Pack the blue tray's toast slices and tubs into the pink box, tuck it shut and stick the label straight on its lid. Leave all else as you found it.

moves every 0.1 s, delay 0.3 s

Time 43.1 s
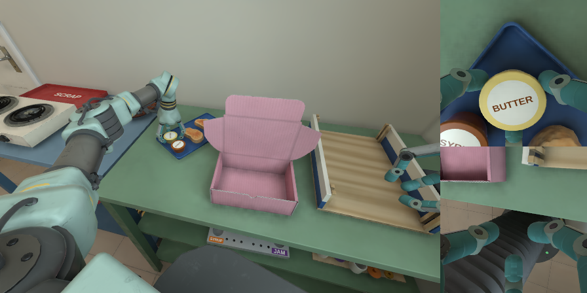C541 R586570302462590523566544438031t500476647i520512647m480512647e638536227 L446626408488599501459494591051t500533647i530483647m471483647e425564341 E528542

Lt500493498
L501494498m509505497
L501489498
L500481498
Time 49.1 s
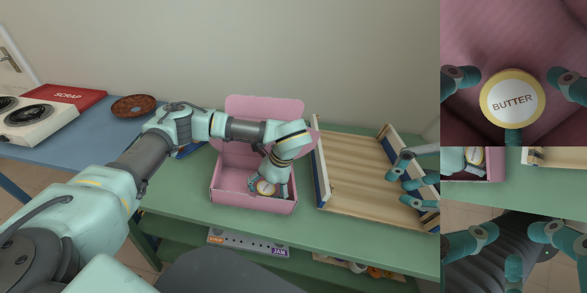C541 R585570302462590523565544438031t500476647i520512647m480512647e638536228 L537626341493599510543494590068t500542646i536479647m464479647e471566345 E528542

L499495498
L500488497
L502476494
L502466492t500504500i503498500m497498500
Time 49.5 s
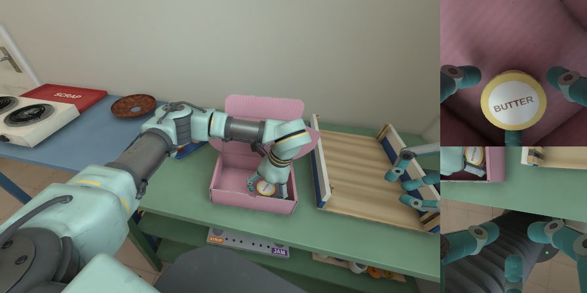C541 R586570302462590523565544438031t500476647i520512647m480512647e638536228 L536626341493599510543494590068t500542646i536479647m464479647e471566345 E528542

L496460491
L488459493500499500500
L474465498499497499500m498499500
L461474503498496499500
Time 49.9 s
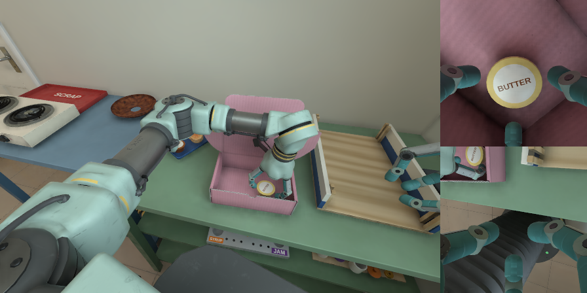C541 R585570302462590523565544438031t500476647i520512647m480512647e638536227 L537616339493599510543494590073t500545646i538478647m462478647e472559345 E528542

L448485508498495498500
L440492511498495498500
L436496513498495498500e435507498
L435497513497495499500e433506494
